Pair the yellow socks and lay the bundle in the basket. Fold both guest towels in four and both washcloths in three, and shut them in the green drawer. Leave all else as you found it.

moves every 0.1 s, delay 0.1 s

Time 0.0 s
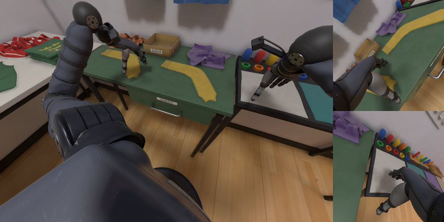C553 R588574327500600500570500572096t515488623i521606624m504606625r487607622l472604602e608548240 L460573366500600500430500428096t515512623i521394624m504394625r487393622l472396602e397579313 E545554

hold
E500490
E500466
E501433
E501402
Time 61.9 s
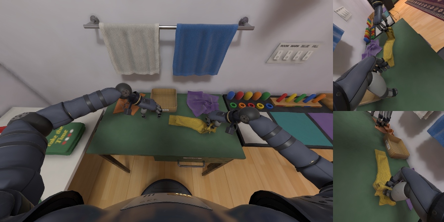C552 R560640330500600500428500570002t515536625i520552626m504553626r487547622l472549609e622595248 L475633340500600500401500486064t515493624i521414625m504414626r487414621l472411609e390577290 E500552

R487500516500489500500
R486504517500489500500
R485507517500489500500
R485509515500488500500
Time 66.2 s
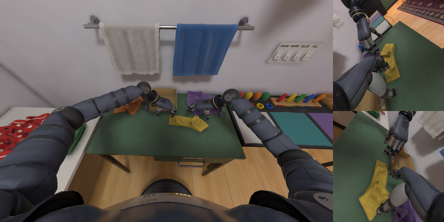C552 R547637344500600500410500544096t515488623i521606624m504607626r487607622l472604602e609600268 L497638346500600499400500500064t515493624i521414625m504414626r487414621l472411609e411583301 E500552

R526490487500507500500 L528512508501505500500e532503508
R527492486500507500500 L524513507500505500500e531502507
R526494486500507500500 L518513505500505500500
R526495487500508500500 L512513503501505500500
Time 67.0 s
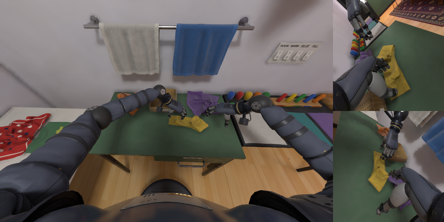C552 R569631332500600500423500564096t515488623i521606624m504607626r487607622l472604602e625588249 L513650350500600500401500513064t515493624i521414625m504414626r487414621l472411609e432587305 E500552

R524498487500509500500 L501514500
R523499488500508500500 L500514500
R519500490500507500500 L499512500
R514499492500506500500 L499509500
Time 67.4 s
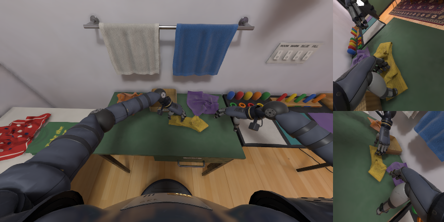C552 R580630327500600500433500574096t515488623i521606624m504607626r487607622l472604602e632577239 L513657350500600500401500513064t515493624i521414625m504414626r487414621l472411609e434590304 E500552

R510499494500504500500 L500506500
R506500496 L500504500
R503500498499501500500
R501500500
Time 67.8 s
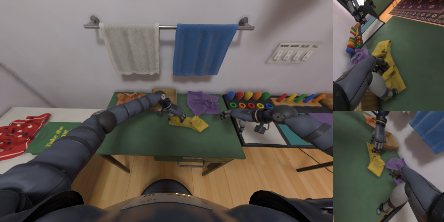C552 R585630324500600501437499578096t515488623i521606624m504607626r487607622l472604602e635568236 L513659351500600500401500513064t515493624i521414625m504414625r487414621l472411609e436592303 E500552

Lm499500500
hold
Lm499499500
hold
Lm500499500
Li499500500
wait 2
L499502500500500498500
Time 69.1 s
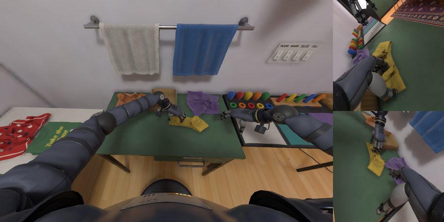C552 R585630324500600500438500578096t515488623i521606624m504607626r487607622l472604602e635568236 L513659351504600499401504513064t515493624i520414625m504413625r487414621l472411609e435593302 E500552

hold
Lt500495500i500505500m500505500r500505500l500505500
L500502500
Lt500495500i500505500m500505500r500505500l500505500
L501502499t500495500i500505500m500505500r500505500l500504500
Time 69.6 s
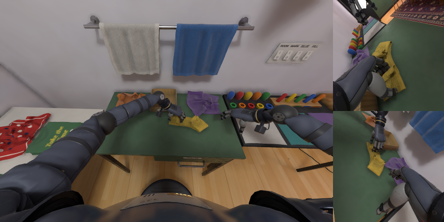C552 R585630324500600500438500578096t515488623i521606624m504607626r487607622l472604602e635568236 L513659351504600499401504513058t515491624i521418625m504417625r487418621l473416609e435593302 E500552

L501502499500500500500t500495500i500505500m500505500r500505500l500505500
Lt500495500i500505500m500505500r500505500l500505500
L500502500t500495500i500505500m500505500r500505500l500505500
Lt500495500i500505500m500505500r500505500l500505500
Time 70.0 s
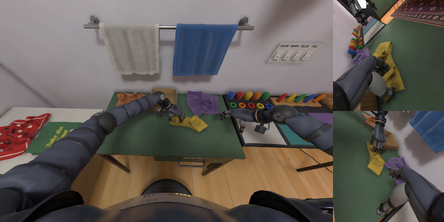C552 R585630324500600500438500578096t515488623i521606624m504607626r487607622l472604602e635568236 L513659350504600500401504513050t515487624i521423625m504423625r487424621l472422609e435593302 E500552

L501502500500500501500t500495500i500505500m500505500r500505500l500505500
Lt501495500i500505500m500505500r500505500l500505500
Lt501495500i500505500m500505500r500505500l500505500
L500502500t500495500i500505500m500505500r500505500l500505500
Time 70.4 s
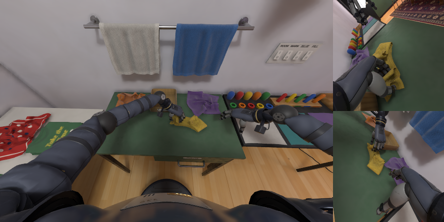C552 R585630324500600500438500578096t515488623i521606624m504607626r487607622l472604602e635568236 L514659350503600500401503513039t515483624i521428625m504429625r487430621l472428609e436592303 E500552

R500500500 Lt500495500i500505500m500505500r500505500l500505500
Lt500495500i500505500m500505500r500505500l500505500
L499502500t500495500i500505500m500505500r500505500l500505500
L500502500500500501500t500495500i500506500m500505500r500505500l500505500
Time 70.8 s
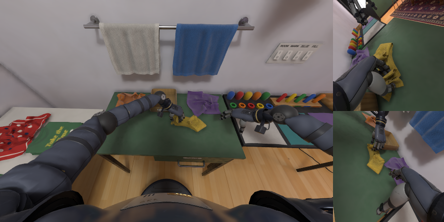C552 R585630324500600500438500578096t515488623i521606624m504607626r487607622l472604602e635568236 L514659350503600500401503513029t515478624i521434626m504434625r487436621l472435609e436592303 E500552

Lt500495500i500506500m500505500r500505500l500505500
L499502500t500495500i500506500m500505500r500505500l500505500
R500500501 L499502500t500494500i500506500m500505500r500505500l500506500
L499502500500500501500t500494500i500507500m500505500r500505500l500506500
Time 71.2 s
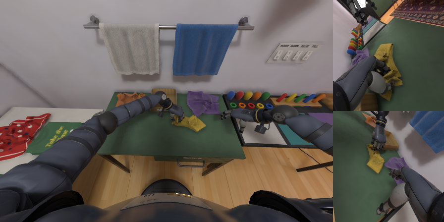C552 R585630324500600500438500578096t515488623i521606624m504607626r487607622l472604602e635568236 L515659350503600500401503513016t515472625i521441626m504441625r487443622l472442609e437592303 E500552

Lt500494500i500507499m500505500r500505500l501506500
L499502500t500494500i500508499m500506500r500505500l501506500
Lt500493500i500508499m500506500r500505500l500505500
Lt500492499m500506499r500505500
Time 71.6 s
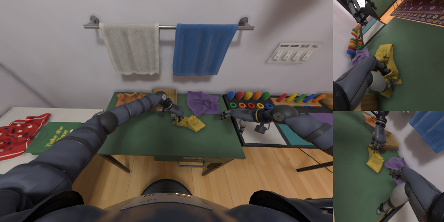C552 R585630324500600500438500578096t515488623i521606624m504607626r487607622l472604602e634568236 L515659350502600500401502513007t515468625i521446626m504446626r487449622l472449610e437592303 E500552

Lt500496499i500507498m500507499
Lt501487497i499507498m501504499
Lt503473491i498513495m501506497
Lt504461483i497519491m501509494
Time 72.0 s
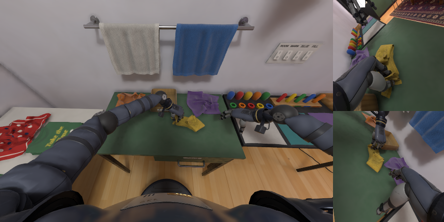C552 R585630324500600500438500578096t515488623i521606624m504607626r487607622l472604602e634568236 L515659350502600500401502513005t515469626i522449626m504449626r487453622l472451609e437592303 E500552

Lt505459480i497522490m501511494
Lm501511494
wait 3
L499501500
L499499500
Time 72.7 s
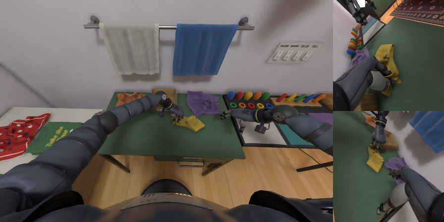C552 R585630324500600500438500578096t515488623i521606624m504607626r487607622l472604602e635568236 L515659350502600500401502513002t515465625i522449626m504448626r487453622l472451609e437592303 E500552

L500496500
L500492500500501501500
L502487499
L503485499e497490505
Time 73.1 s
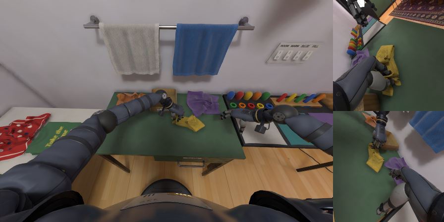C552 R585630324500600500438500578096t515488623i521606624m504607626r487607622l472604602e635568236 L515656350501600500401501514002t515465625i522448626m504448626r487453622l472451609e436591303 E500552

L504484499500501501500
L506482499500502501500
L507483499
L508484499500502500500
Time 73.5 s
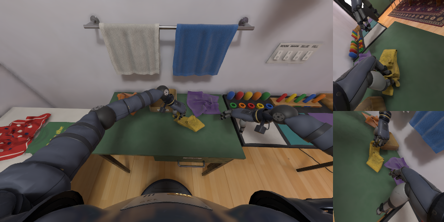C552 R585630324500600500438500578096t515488623i521606624m504607626r487607622l472604602e634568236 L517648350500600500401500516001t515465625i522448626m504449626r487453622l472451609e436586306 E500552

L510485498500502500500
L511485498500502500500
L513486498500503500500
L516487498500503500500
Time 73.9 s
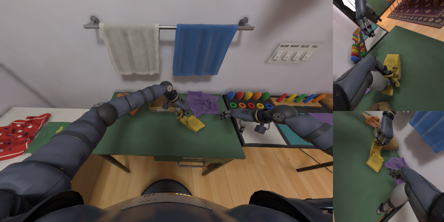C552 R585630324500600500438500578096t515488623i521606624m504607626r487607622l472604602e635568236 L522643349500600500402500519001t515464625i522448626m504449626r487453622l472451609e438584307 E500552

L517489497500502500500
L517491497500502500500
L517495497500503500500
L518499496500504500500e519492502
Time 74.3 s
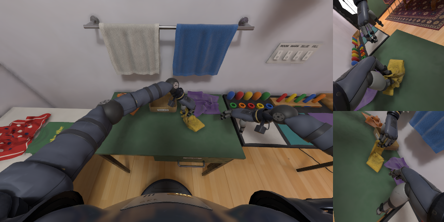C552 R585630324500600500438500578096t515488623i521606624m504607626r487607622l472604602e634568236 L529638348500600500403500523001t515464625i522448626m504449626r487453622l472451609e444582308 E500552

L518502495500504500500e518490502
L518503496500503500500e520494500
L518505495500504500500
L518505494500504500500
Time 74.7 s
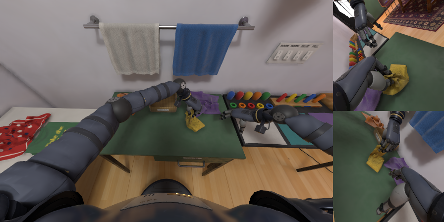C552 R585630324500600500438500578096t515488623i521606624m504607626r487607622l472604602e635568236 L539639346500600500404500529001t515464625i522448626m504449626r487453622l472451609e456579308 E500552

L517506495501504500500
L515508496501503500500
L513510496500502500500
L511511496500502500500
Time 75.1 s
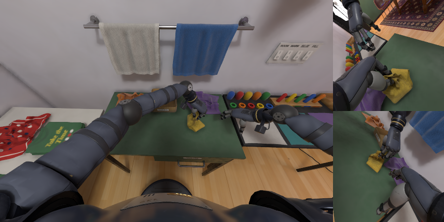C552 R585630324500600500438500578096t515488623i521606624m504607626r487607622l472604602e634568236 L545643344500600500406500534001t515464625i522448626m504449626r487453622l472451609e466579305 E500552

L510512496500502500500
L508512497
L505508498500501500500
hold
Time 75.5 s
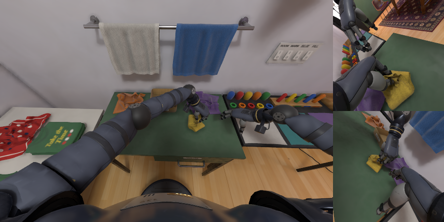C552 R585630324500600500438500578096t515488623i521606624m504607626r487607622l472604602e634568236 L549648342500600500407500536001t515464625i522448626m504449626r487453622l472451609e473580302 E500552

hold
hold
hold
hold
hold
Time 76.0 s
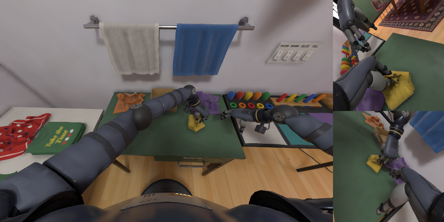C552 R585630324500600500438500578096t515488623i521606624m504607626r487607622l472604602e635568236 L549648342500600500407500536001t515464625i522448626m504449626r487453622l472451609e473580302 E500552

hold
L499500500500499500500t504468485i497518492m500507495r500497500l500497500
Lt502487495i499502498m500495499r499489501l498490501
L499500499500498499500t501508499i499485499m500487499r500480501l499478501
Lt500516500i498482499m500484500r500479500l501478500
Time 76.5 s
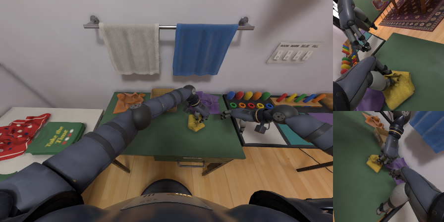C552 R585630324500600500438500578096t515488623i521606624m504607626r487607622l472604602e635568236 L549648342500600500406500535002t515463624i523447627m504446626r487449622l472447610e473581302 E500552

L499500500500498500500t500519501i498482499m500484500l502485499
Lt500511500i499490499m500490500r500493499
L499500500500498500500t500503500i500497500m500496500
hold
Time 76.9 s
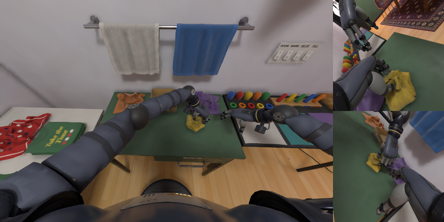C552 R585630324500600500438500578096t515488623i521606624m504607626r487607622l472604602e635568236 L549648342500600500405500533037t515480624i520427625m504428625r487428622l472426610e470581303 E500552

L499500499500499500500i500501500
L499500499500498500500t500499500i500501500
hold
L500500500501499500500
